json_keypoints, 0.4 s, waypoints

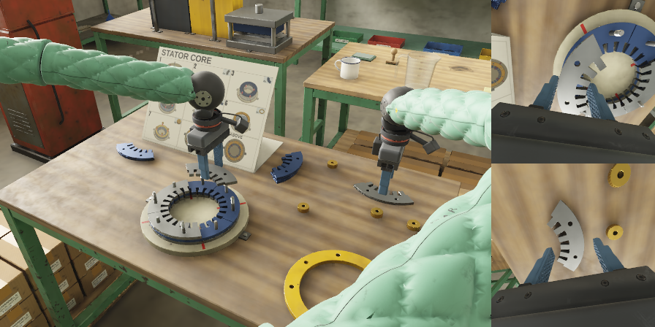R 949 -294 53, 0 0 -100, -100 1 0, 66. L 772 105 96, 0 0 -100, -100 8 0, 49. Base. Camera 50 -356 677, 74 38 -56, 43 -90 -3
{"right": {"points": [949.1, -293.7, 173.1, 992.2, -294.2, 53.0, 905.8, -293.1, 53.1]}, "left": {"points": [771.9, 105.0, 216.2, 737.4, 108.0, 96.2, 806.6, 102.5, 96.2]}, "base": [0.0, 0.0, 0.000]}

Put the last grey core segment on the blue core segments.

{"right": {"points": [953.5, -288.4, 142.1, 996.7, -292.9, 22.2, 910.7, -284.5, 22.0]}, "left": {"points": [772.8, 105.6, 196.3, 743.2, 108.1, 76.3, 802.5, 103.8, 76.3]}}
